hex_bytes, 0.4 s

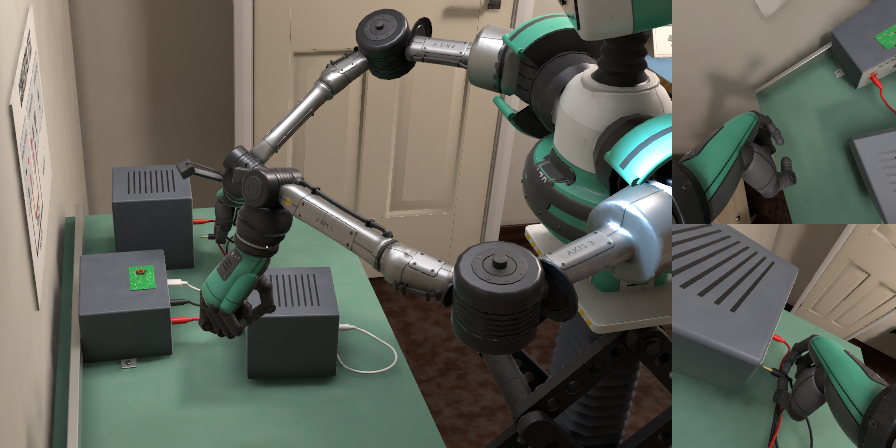R -178 895 1511, -17 98 -8, -10 7 99, 0, tips 18 35 106, 20 54 108, 7 45 63, -10 43 56, -22 41 51. L -88 756 1044, 32 94 13, 86 -34 37, 10, tips 17 -29 107, 17 -65 108, 7 -44 74, -10 -40 66, -21 -39 60. Base. Camera 1710, 2 49 87, 100 -5 0

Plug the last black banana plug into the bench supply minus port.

88082080D8598176A5FF77F98117ED8017F3800800800800800800800800800800800800800800800800E32800800800800800800800800800800800800800800800800800800
